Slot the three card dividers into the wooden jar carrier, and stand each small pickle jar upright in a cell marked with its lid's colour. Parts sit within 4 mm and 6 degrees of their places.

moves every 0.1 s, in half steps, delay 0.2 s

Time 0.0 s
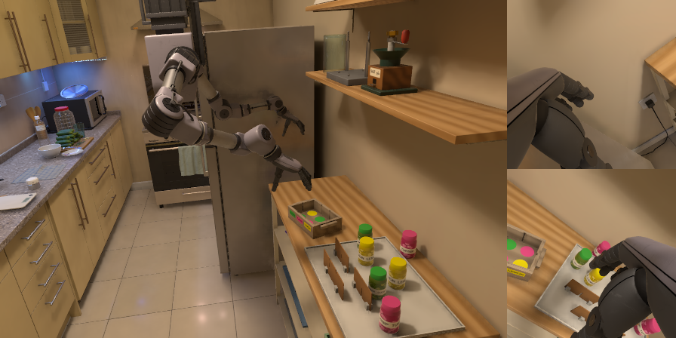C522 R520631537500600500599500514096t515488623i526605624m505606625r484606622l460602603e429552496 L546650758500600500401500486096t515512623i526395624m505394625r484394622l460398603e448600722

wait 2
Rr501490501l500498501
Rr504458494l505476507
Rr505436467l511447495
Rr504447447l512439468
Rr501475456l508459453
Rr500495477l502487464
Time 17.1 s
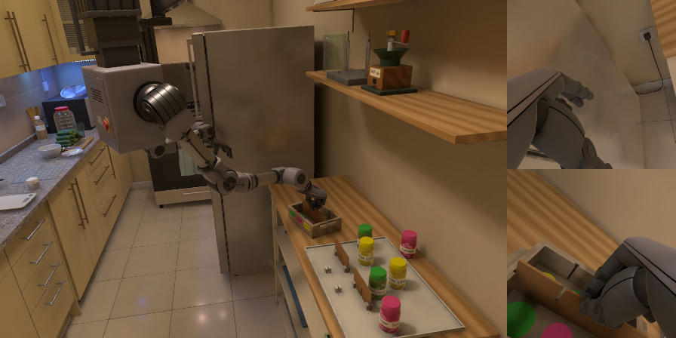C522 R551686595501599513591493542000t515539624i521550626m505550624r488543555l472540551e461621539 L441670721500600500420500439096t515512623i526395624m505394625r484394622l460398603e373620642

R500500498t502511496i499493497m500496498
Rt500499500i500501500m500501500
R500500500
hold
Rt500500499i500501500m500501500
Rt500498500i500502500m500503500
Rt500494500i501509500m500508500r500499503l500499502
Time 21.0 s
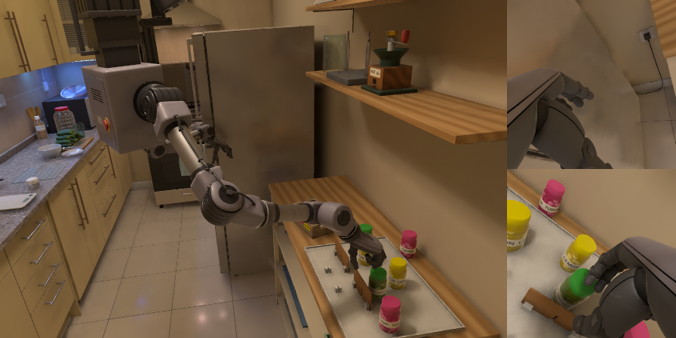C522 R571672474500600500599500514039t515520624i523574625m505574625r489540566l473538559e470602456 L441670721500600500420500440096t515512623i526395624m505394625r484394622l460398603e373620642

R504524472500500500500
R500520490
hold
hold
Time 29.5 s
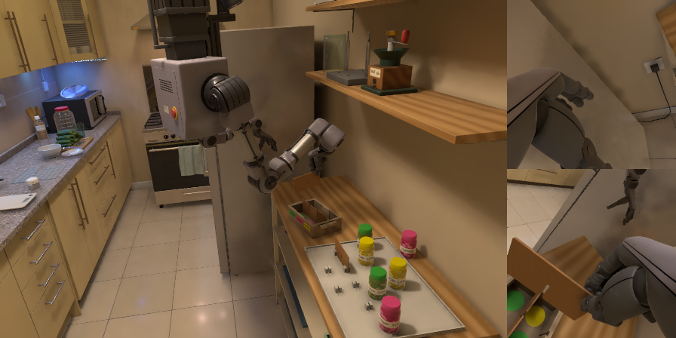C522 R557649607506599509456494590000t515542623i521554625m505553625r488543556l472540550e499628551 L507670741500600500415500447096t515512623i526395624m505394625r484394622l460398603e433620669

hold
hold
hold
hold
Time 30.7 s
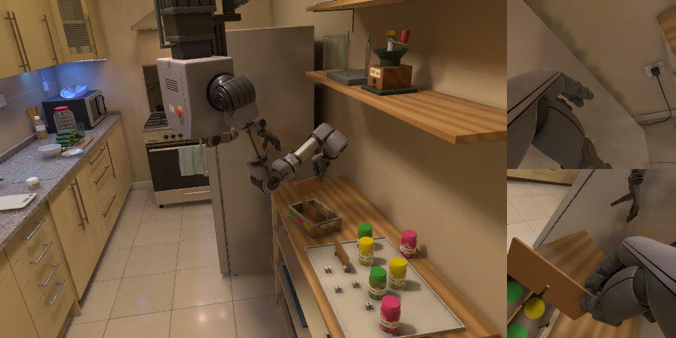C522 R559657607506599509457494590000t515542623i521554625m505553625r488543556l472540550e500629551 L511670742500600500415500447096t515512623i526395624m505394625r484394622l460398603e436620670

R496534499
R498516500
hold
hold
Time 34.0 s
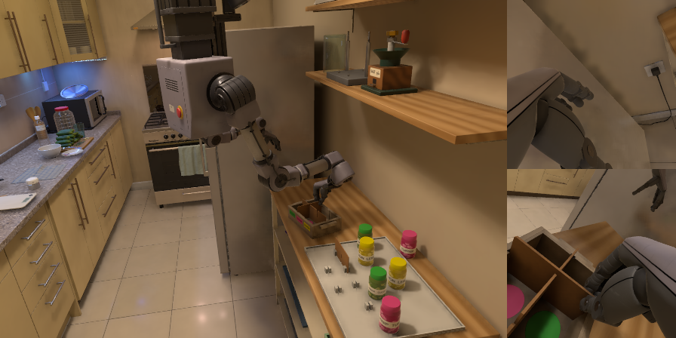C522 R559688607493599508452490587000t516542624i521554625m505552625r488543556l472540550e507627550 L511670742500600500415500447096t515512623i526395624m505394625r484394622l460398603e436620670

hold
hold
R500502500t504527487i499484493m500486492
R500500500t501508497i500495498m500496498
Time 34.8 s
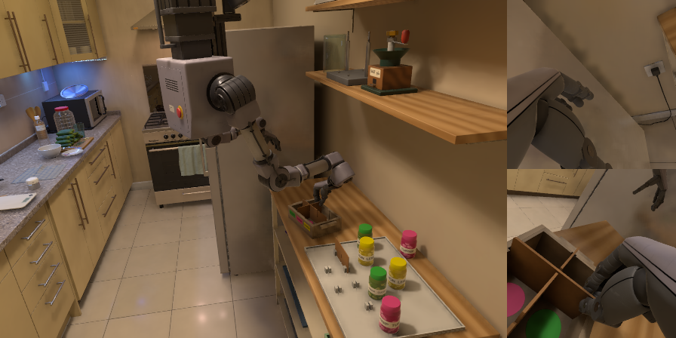C522 R559688607493599508452490587000t516539624i521555625m505553624r488543556l472540550e507627550 L511670742500600500415500447096t515512623i526395624m505394625r484394622l460398603e436620670

Rt500497500i500503500m500504500
Rt500493500i501507499m500508500r500499503l500499503
Rt500492501i501506500m500510501r500499505l500499504
Rt500495500m500506501r500499506l500499505
R500496500r500499506l500499505
R500478498t500496500i500504500m500504501r500499505l500499504
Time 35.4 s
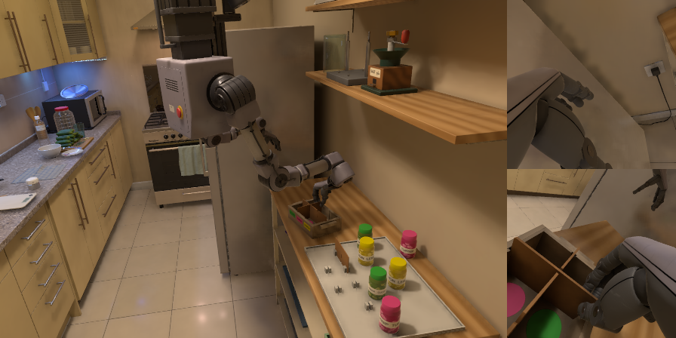C522 R559688607493599508452490587012t516533624i522561625m505560624r488542558l472539553e507627550 L511670742500600500415500447096t515512623i526395624m505394625r484394622l460398603e436620670

R500460492t500493500i501507500m500507500r500499504l500499504
R501454471500504500500t500490500i501510500m500510500l500499502
R503460446498512500500t500491500i501509500m500508500
R503474436499524502500
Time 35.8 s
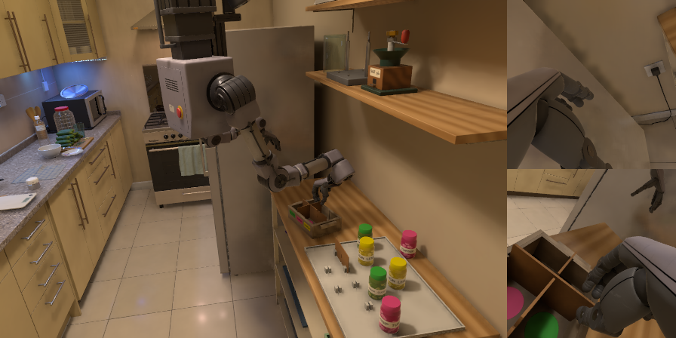C522 R559684607493599508452490587022t515529624i522565625m505566625r489541565l473538558e506627550 L511670742500600500415500447096t515512623i526395624m505394625r484394622l460398603e436620670

R503486437499534502500i500502500
R501496446498538500500
R501500452496538501500
R502502458496538501500
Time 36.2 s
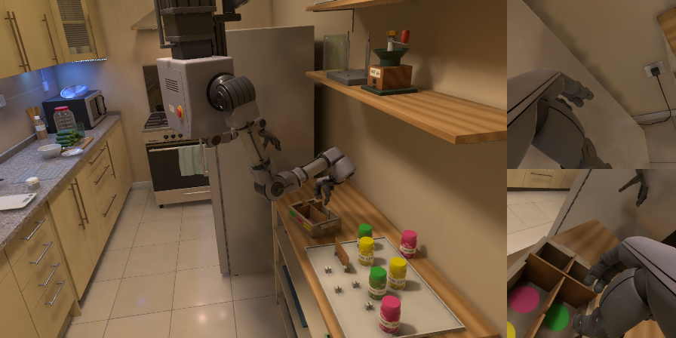C522 R560677595494599508466490593038t515520624i523574625m505573625r489540566l473538559e502630536 L511670742500600500415500447096t515512623i526395624m505394625r484394622l460398603e436620670

R504500458498540500500
R502500458498538500500
R502500458498538500500
R503500460498538500500
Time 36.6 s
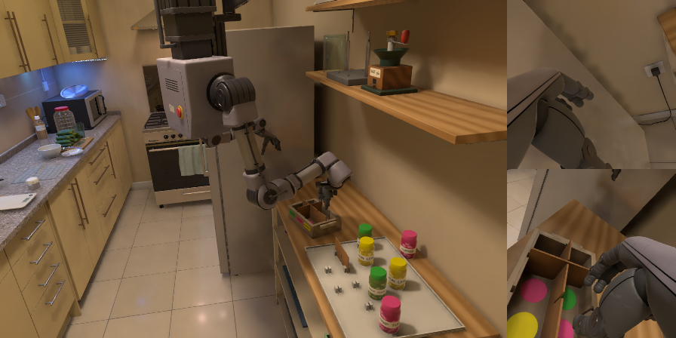C522 R561677586495600507493493599039t515520624i523574625m505573625r489540566l473538559e495632524 L511670742500600500415500447096t515512623i526395624m505394625r484394622l460398603e436620670

R502500458498538500500
R500500459498538500500
R502500458498538499500
R503500460498538499500
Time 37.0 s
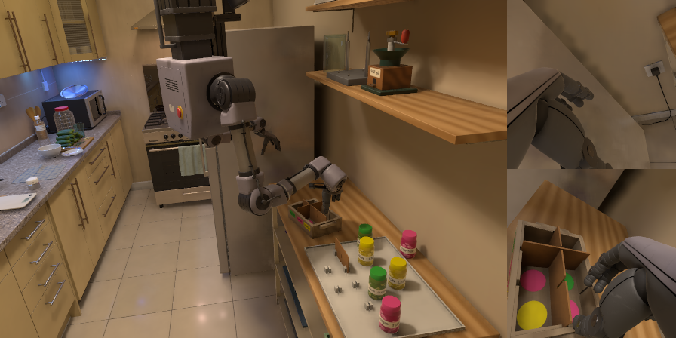C522 R561677577497600507520494598039t515520624i523574625m505573625r489540566l473538559e489631513 L511670742500600500415500447096t515512623i526395624m505394625r484394622l460398603e436620670

R502500458498538500500
R502500458498538500500
R502502458496538501500
R501502461496538501500
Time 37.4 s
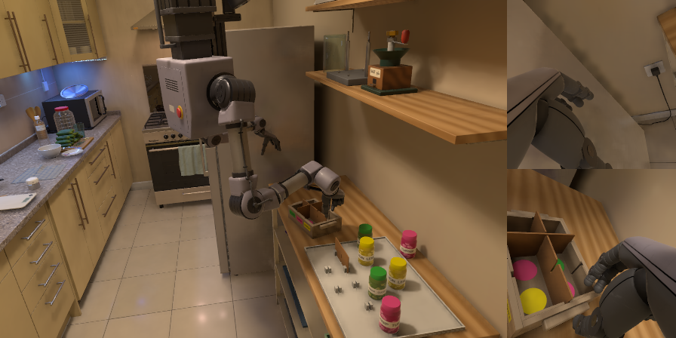C522 R561677569498600506546495589039t515520624i523574625m505573625r489540566l473538559e482629505 L511670742500600500415500447096t515512623i526395624m505394625r484394622l460398603e436620670

R501500461496538499500
R502500458498540499500
R503500460498538500500
R503500460496538501500
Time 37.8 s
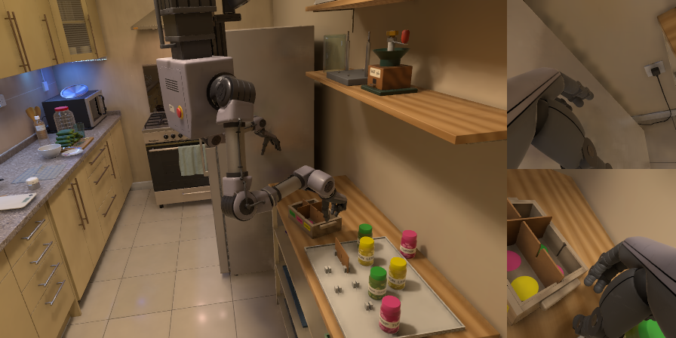C522 R562677560499600504569498573039t515520624i523574625m505573625r489540566l473538559e476628501 L511670742500600500415500447096t515512623i526395624m505394625r484394622l460398603e436620670

R502500458496538499500
R500502459498538500500
R502502458498538500500
R503500454496538501500
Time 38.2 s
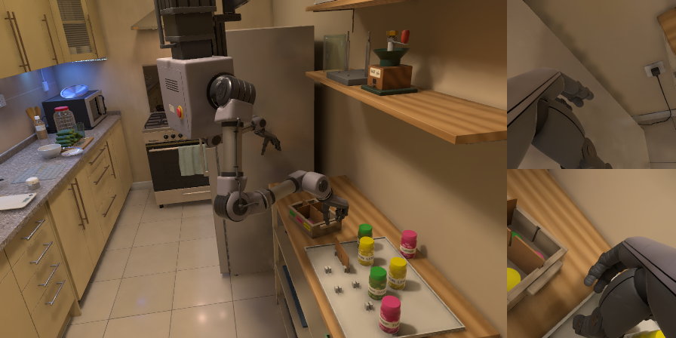C522 R562677551500600503586499551039t515520624i523574625m505573625r489540566l473538559e471626498 L511670742500600500415500447096t515512623i526395624m505394625r484394622l460398603e436620670

R504500450496538501500
R504500441496532501500
R504500439498524499500
R502500450498514499500
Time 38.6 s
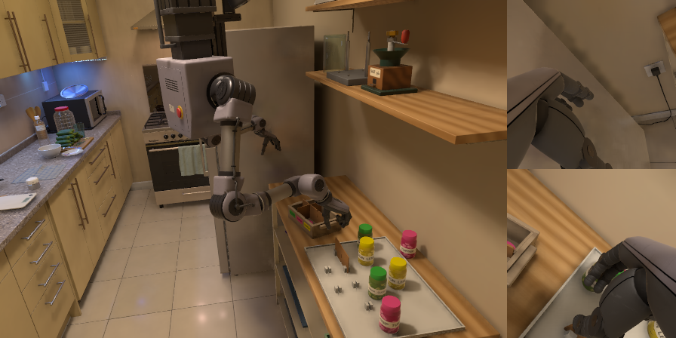C522 R563677542500600501597500525039t515520624i523574625m505573625r489540566l473538559e468624495 L511670742500600500415500447096t515512623i526395624m505394625r484394622l460398603e436620670

R502500467500506500500
R503500485
hold
hold
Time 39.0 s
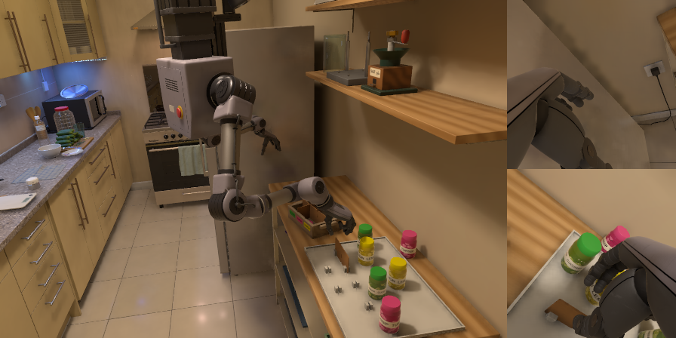C522 R563677531500600500599500514039t515520624i523574625m505573625r489540566l473538559e470619485 L511670742500600500415500447096t515512623i526395624m505394625r484394622l460398603e436620670

hold
R500516498t500502500i500499500m500498500
R500532498t500505500i500496500m500495500
R498544500
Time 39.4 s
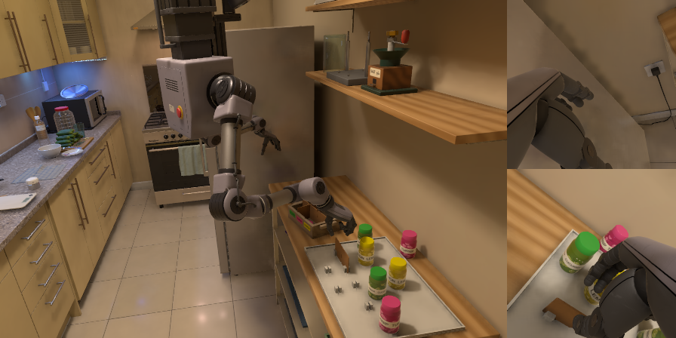C522 R564677531500600500599500514039t515520624i523574625m505573625r489540566l473538559e470619484 L511670742500600500415500447096t515512623i526395624m505394625r484394622l460398603e436620670

R500544502t500504500i500496500m500495500
R500538500t500503500i500496500m500495500
R500530500t500503500i500496500m500495500
Rt499503500i500496500m500495500
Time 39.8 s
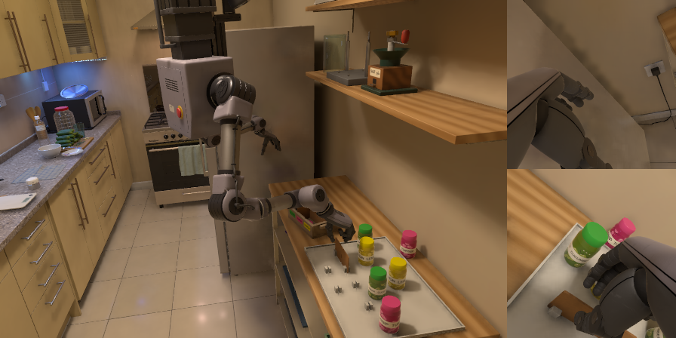C522 R564685531500600500599500514030t515525624i523570625m505568625r489540566l473538559e469621488 L511670742500600500415500447096t515512623i526395624m505394625r484394622l460398603e436620670

R500504500t499503500i500496500m500495500
Rt500504500i500496500m500495500
Rt500504500i500496500m500495500
Rt500504500i500495500m500495500
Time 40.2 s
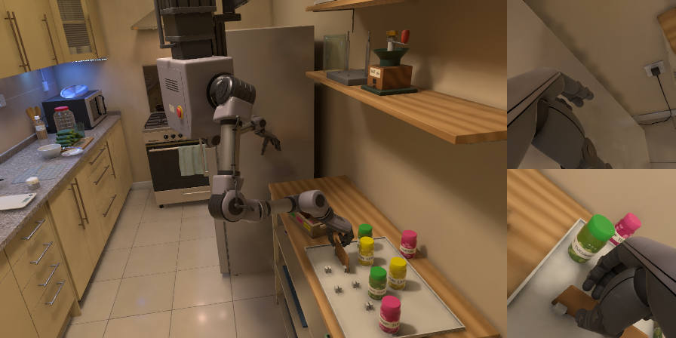C522 R564689531500600500599500514021t515528624i522565625m505562625r489540566l473538559e469622491 L511670742500600500415500447096t515512623i526395624m505394625r484394622l460398603e436620670

Rt500504500i500495500m500495500
Rt500504500i500495500m500495500
Rt500504500i500495500m500495500
Rt500504500i500495500m500496500
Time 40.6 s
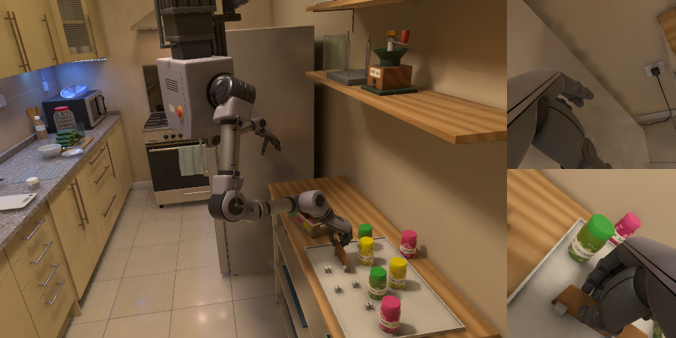C522 R563689530500600500599500514010t515532624i522560625m505556625r489540566l473538559e468622490 L511670742500600500415500447096t515512623i526395624m505394625r484394622l460398603e436620670

Rt500504500i500495500
Rt500501500
Rt502515495i499493497m500492496r500500499l500500499
R500498500t504529486i499487493m500484490r500500497l500500498
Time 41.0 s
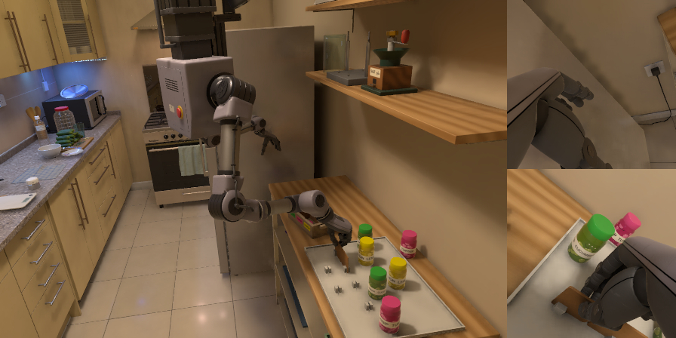C522 R563689530500600500599500514002t515536624i521554625m505552626r489540566l473538559e468622490 L511670742500600500415500447096t515512623i526395624m505394625r484394622l460398603e436620670

R500488500t506539477i499482489m500480486l500500497
R500476500t506537478i499482490r500500497
R500468500t506537479i498481491m500479487r500500497l500500498
R499464502498500500500m500478486l500500498
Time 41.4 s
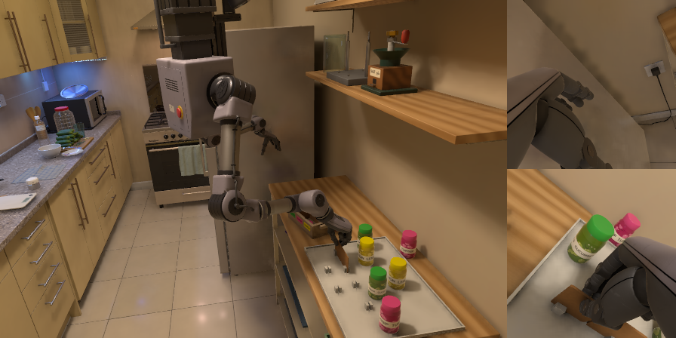C522 R564688530500600500599500514000t515539623i521551624m505551625r489540564l473538557e469622490 L511670742500600500415500447096t515512623i526395624m505394625r484394622l460398603e436620670

R495452514498498500500t506536479r500500497l500500498
R491442529500494500500
R487448540500482500500i498480489m500480487r500501497l500501498
R486466545501470498500
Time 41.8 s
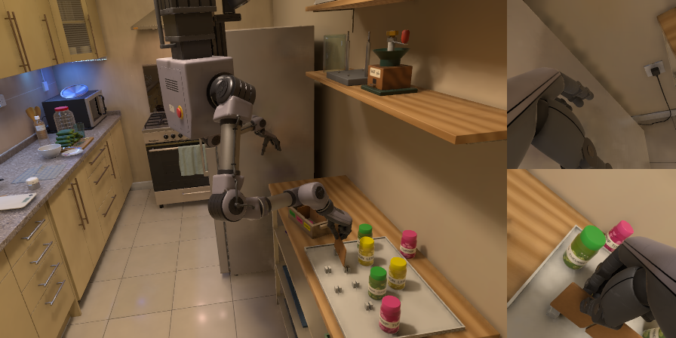C522 R563680531500600500599500514000t515540623i521552625m505550625r489540560l473538555e469620487 L511670742500600500415500447096t515512623i526395624m505394625r484394622l460398603e436620670

R487480540501464498500
R488486534501462498500r500501498l500501498
R491488529501462498500
R490490527501462498500
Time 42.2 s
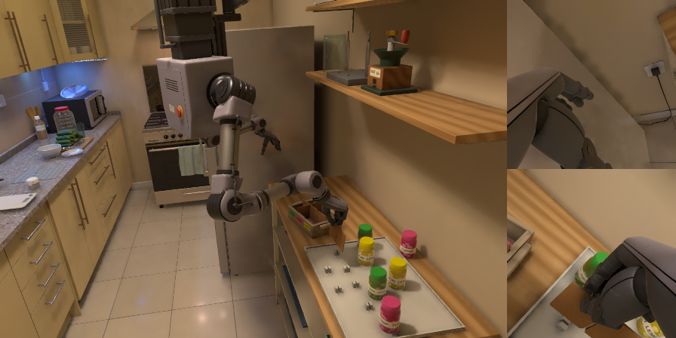C522 R560672540501600500595499532000t515540623i521552625m505550625r488541558l473539553e468621488 L511670742500600500415500447096t515512623i526395624m505394625r484394622l460398603e436620670

R491492529501462498500
R491494529501460498500
R491494529501462498500
R491494529501462498500
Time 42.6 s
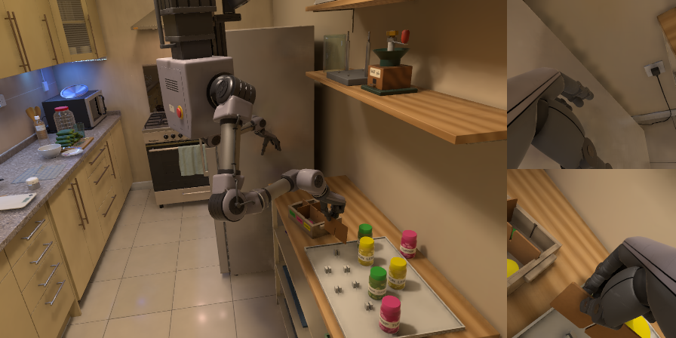C522 R558670546503600501582497557000t515540623i521552625m505550625r488542556l472539551e470620486 L511670742500600500415500447096t515512623i526395624m505394625r484394622l460398603e436620670

R489494529500462498500
R489494529500462498500
R489496529501460498500
R491496529501462498500
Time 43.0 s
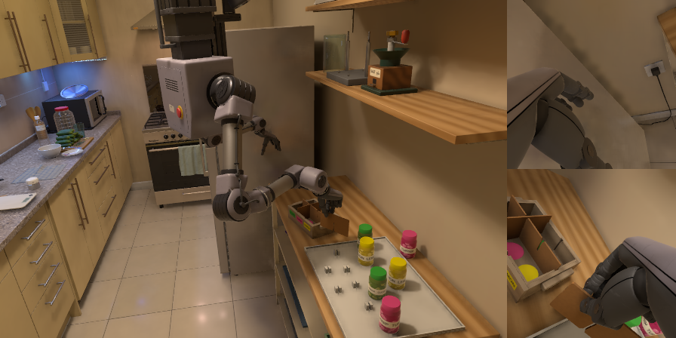C522 R556669552505600502564495577000t515540623i521552625m505550625r488542556l472539551e473620486 L511670742500600500415500447096t515512623i526395624m505394625r484394622l460398603e436620670

R491496529501462498500
R491496531502462500500
R491496529500460500500
R491494529501462498500
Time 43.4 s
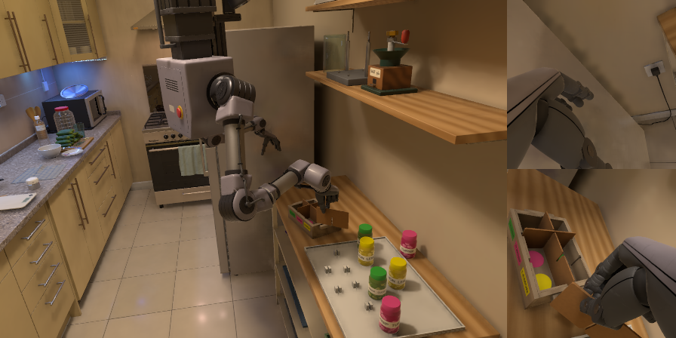C522 R554668558506600504540494591000t515540623i521552625m505550625r488542556l472539551e477621487 L511670742500600500415500447096t515512623i526395624m505394625r484394622l460398603e436620670

R489494529501462498500
R489496529501462498500
R491496531501460498500
R491496529500462498500
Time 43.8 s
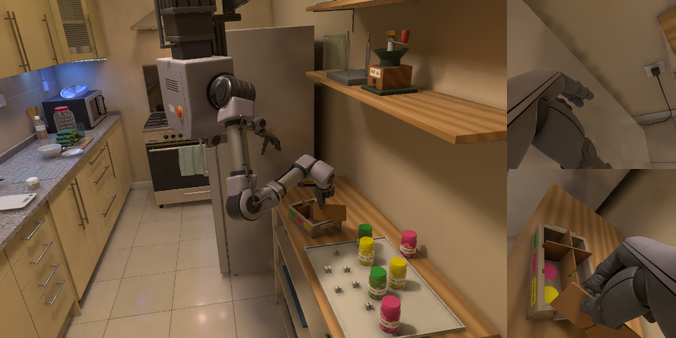C522 R552667564506600506513493599000t515540623i521552625m505550625r488542556l472539551e482623491 L511670742500600500415500447096t515512623i526395624m505394625r484394622l460398603e436620670

R491496529500462498500
R491494529500462498500
R490494533501462498500
R488496536501464498500m500479486r500501500l500501500
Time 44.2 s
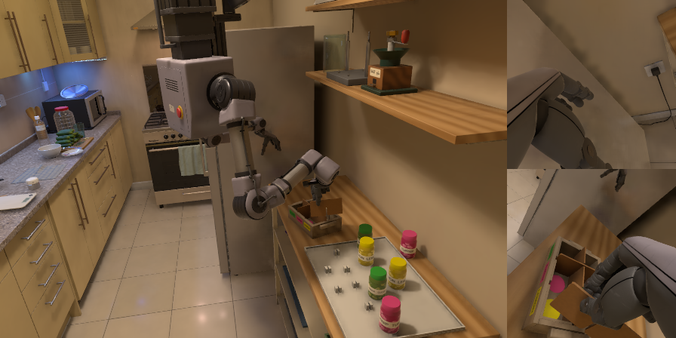C522 R550666571506599508485493599000t515540623i521552625m505550625r488542556l472539551e487627499 L511670742500600500415500447096t515512623i526395624m505394625r484394622l460398603e436620670

R484498545500468500500
R483500549500472500500
R486506543500484500500
R491514523
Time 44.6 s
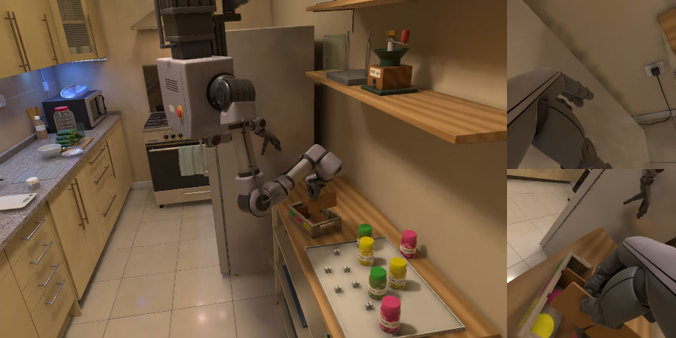C522 R548665578506599511460493591000t515540623i521552625m505550625r488543556l472540551e489631512 L511670742500600500415500447096t515512623i526395624m505394625r484394622l460398603e436620670

R496512509
hold
hold
hold
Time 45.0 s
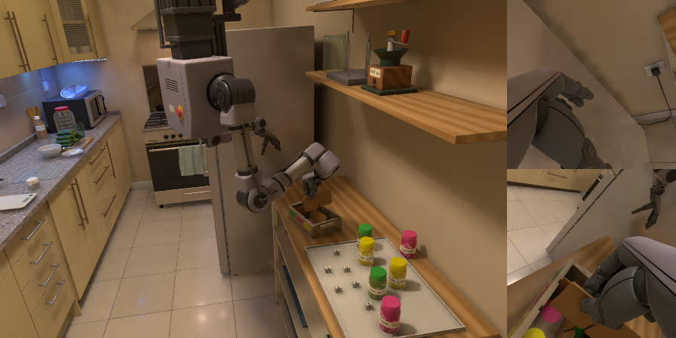C522 R545667585505599511453492588000t515540623i521552625m505550625r488543556l472540551e487633523 L511670742500600500415500447096t515512623i526395624m505394625r484394622l460398603e436620670

R500504500500496500500
R502510500502494500500
R502512501502492501500
R502514500502492501500
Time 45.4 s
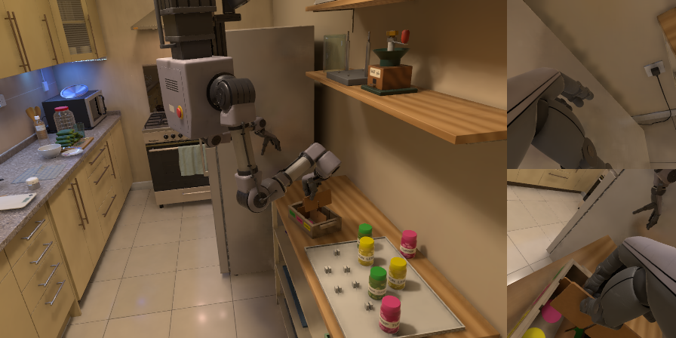C522 R545668585505599511452492587000t515540623i521552625m505550625r488543556l472540551e488633523 L511670742500600500415500447096t515512623i526395624m505394625r484394622l460398603e436620670

R502520500
R500526500
R498528499
R495524497
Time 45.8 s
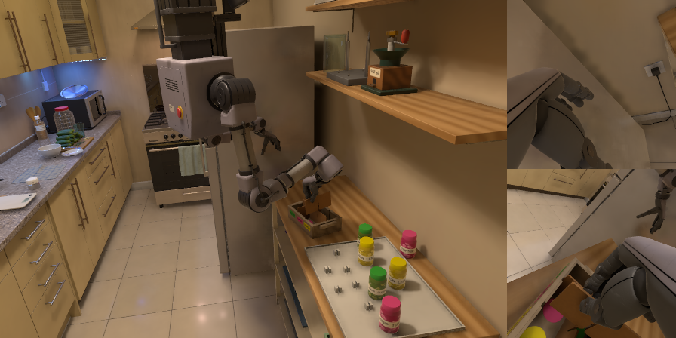C522 R546671585504599513449491585000t515540623i521552625m505550625r488543556l472540551e489632523 L511670742500600500415500447096t515512623i526395624m505394625r484394622l460398603e436620670

R495516497
R493510498500500502500
R498508500499500504500
R502510501496500507500
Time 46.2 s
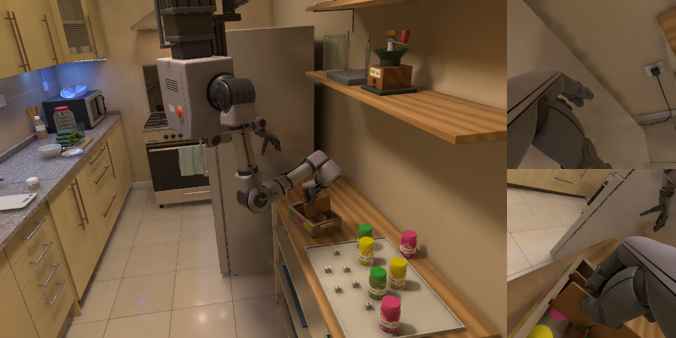C522 R545676584503599513449491585000t515540623i521552625m505550625r488543556l472540551e488633523 L511670742500600500415500447096t515512623i526395624m505394625r484394622l460398603e436620670

R507510504496500509500
R507512504496500509500
hold
R502502500499500502500
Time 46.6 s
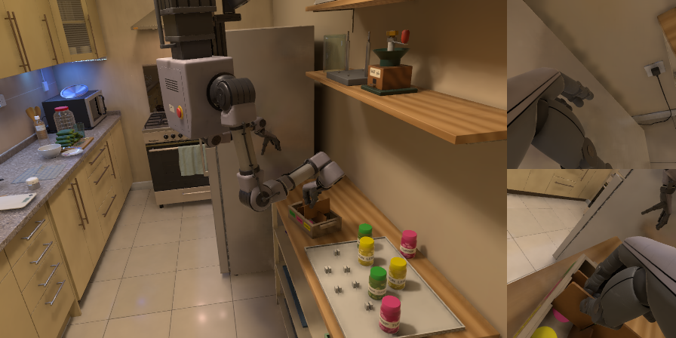C522 R545678585498599511449490585000t515540623i521552625m505550625r488543556l472540551e490633525 L511670742500600500415500447096t515512623i526395624m505394625r484394622l460398603e436620670

R500500500
hold
R500502500
R502514500
R502526500499500502500
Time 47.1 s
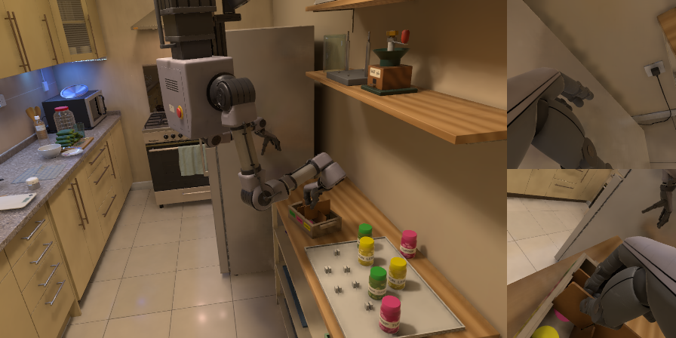C522 R546678585496599510449490586000t515540623i521552625m505550625r488543556l472540551e491632526 L511670742500600500415500447096t515512623i526395624m505394625r484394622l460398603e436620670

R502534501t505535480m500479485
R502536501
R500530500
R500522500500500500500
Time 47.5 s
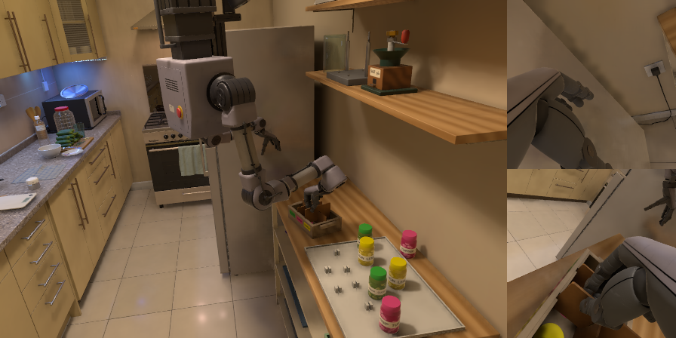C522 R546683585495599509449490586000t515540623i521552625m505550625r488543556l472540551e492632527 L511670742500600500415500447096t515512623i526395624m505394625r484394622l460398603e436620670

R500512500
hold
hold
R500502500t504528487i499485493m500484490
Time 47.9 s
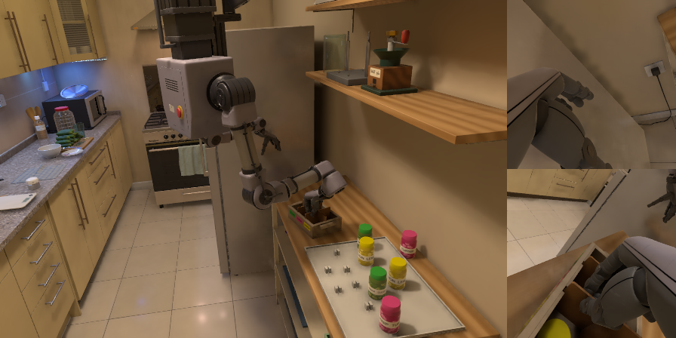C522 R546688585495599509449489586000t515540623i521552625m505550625r488543556l472540551e492632528 L511670742500600500415500447096t515512623i526395624m505394625r484394622l460398603e436620670

R500500500t501510497i500495498m500494497
Rt500499500i500501500m500501500
hold
Ri500501500
R500500500t500500499m500500499
Rt500498500i500503500m500503500
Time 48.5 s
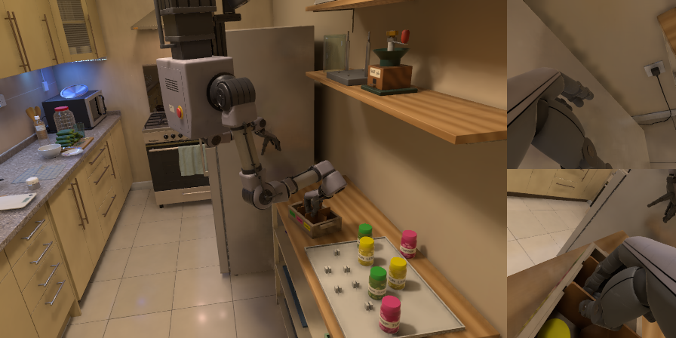C522 R546688585495599509449489586001t515538624i521554625m505552625r488543556l472540551e492632528 L511670742500600500415500447096t515512623i526395624m505394625r484394622l460398603e436620670

Rt500493500i501507500m500509500r500499503l500499502
Rt500492501i501508500m500511500r500499505l500499504
Rt500495501i500505500m500507500r500499505l500499504
Rt500500501r500499505l500499505
Rr500499505l500499504
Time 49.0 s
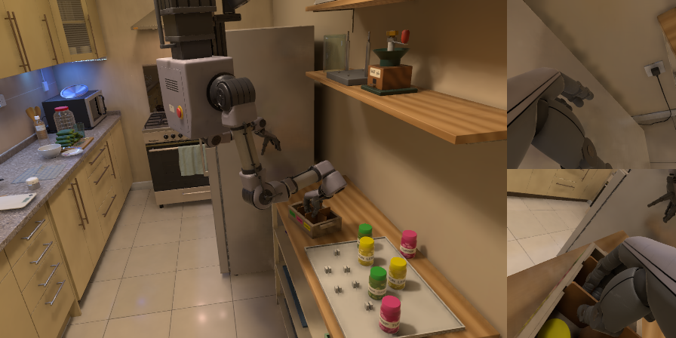C522 R546688585495599509449489586015t515531624i522561625m505561625r488542559l472539554e492632528 L511670742500600500415500447096t515512623i526395624m505394625r484394622l460398603e436620670

Rt500501500i500501500r500499504l500499504
R500486498t500496500i500505500m500504500r500499503l500499502
R501464498t500492500i501508500m500508500
R512448481t500489500i501510500m500510500
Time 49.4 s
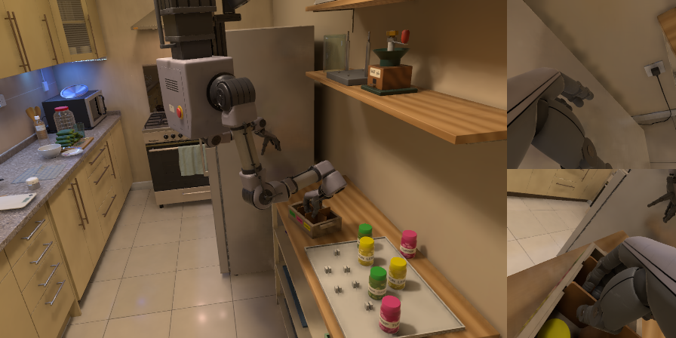C522 R546687585495599509449489586015t515532624i522562625m505562625r489541565l473538559e492632528 L511670742500600500415500447096t515512623i526395624m505394625r484394622l460398603e436620670

R525444459500502500500t500489500i501511500m500511500
R539454433498508500500t500488500i501511500m500511500
R550468416499516502500t500488500i501511500m500511500
R557480404498524500500t500488500i501511500m500511500
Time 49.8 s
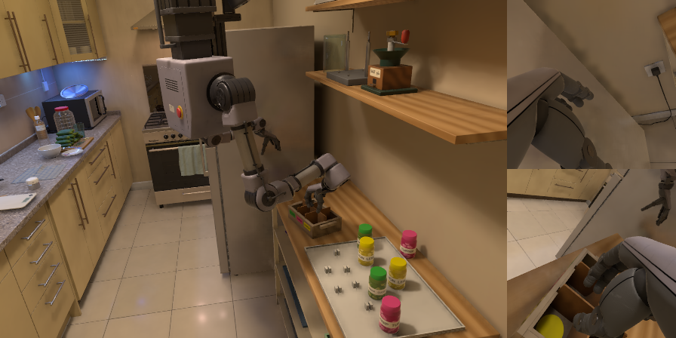C522 R549677579495599509450490586039t515520625i523574625m505574625r489540566l473538559e495631522 L511670742500600500415500447096t515512623i526395624m505394625r484394622l460398603e436620670

R559490402498530500500m500508500
R558496400496532501500
R558498400496534499500
R559496402496536499500
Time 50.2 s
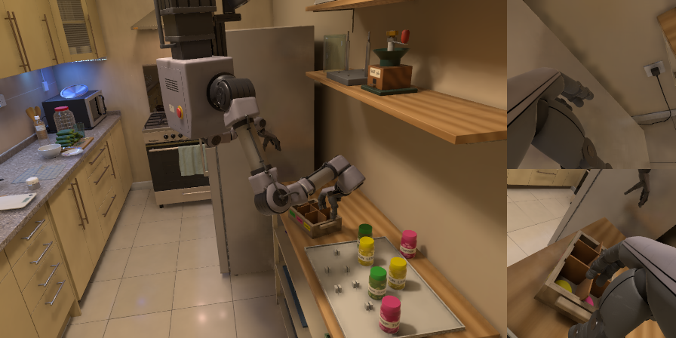C522 R561673560496600508467491594064t515507625i524586625m505586625r489540566l473538559e503623498 L511670742500600500415500447096t515512623i526395624m505394625r484394622l460398603e436620670

R559498402496536499500
R559498402496534499500
R559498403496534499500
R559496403496534499500
